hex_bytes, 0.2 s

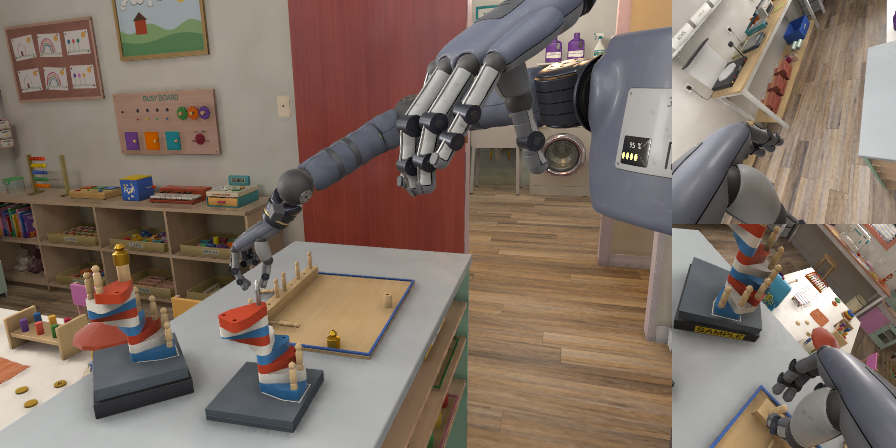R -193 402 1044, 2 100 0, -99 2 12, 20, tips 15 29 125, 24 64 126, 6 64 125, -10 40 66, -22 39 60. L 109 75 426, 0 100 0, 95 0 32, 96, tips 15 12 123, 21 -106 124, 4 -106 125, -13 -107 122, -28 -104 102. Base. Camera 541, -1 26 96, 100 5 0

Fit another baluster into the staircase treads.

6E28AC8F17DC7EB68DC93800800800800800800800800800800800800800800800800800800800800800000800800800800800800800800800800800800800800800800800800
